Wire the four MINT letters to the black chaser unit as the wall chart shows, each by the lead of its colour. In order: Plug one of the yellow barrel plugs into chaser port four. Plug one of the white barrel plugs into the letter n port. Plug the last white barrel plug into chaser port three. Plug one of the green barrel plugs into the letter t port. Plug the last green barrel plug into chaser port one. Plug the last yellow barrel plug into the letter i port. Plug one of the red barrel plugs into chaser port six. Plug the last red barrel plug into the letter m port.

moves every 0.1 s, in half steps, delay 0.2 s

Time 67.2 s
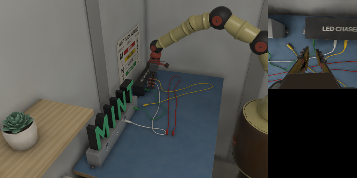C532 R523707593490599503527500596025e603584539

R497504452498464499500
R484510453499464497500
R478514457501464498500
R477514459500464500500
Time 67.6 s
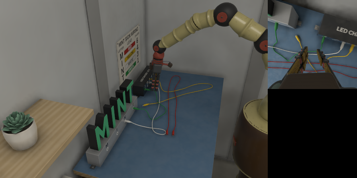C532 R524706584489599500501500600036e606579535

R477514459499466502500
R478514462499470502500
R479514466500474500500
R481512471500478500500
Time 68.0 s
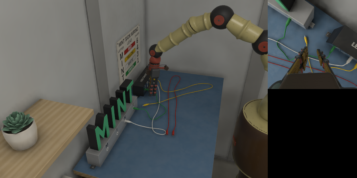C532 R519710575490599498474500597035e602581532

R483508476500484500500
R486506480499490502500
R489506483
R492504486
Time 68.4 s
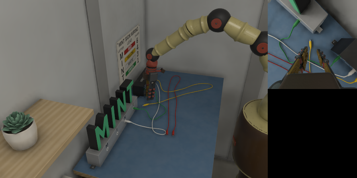C532 R514713570491599496460500592036e598584530

R495500490500500500500
hold
R501496498
hold
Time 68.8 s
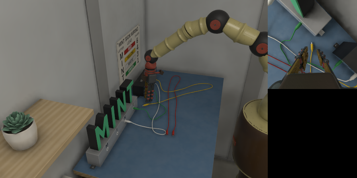C532 R512715567490599496459500591036e596585529

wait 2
R501516496500500500487
R502534494
R504540495
R501530498
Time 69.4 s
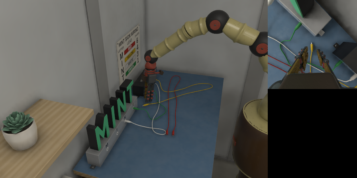C532 R512716567490599496459500591035e596586530

R503520499
R503512499
hold
R501500496
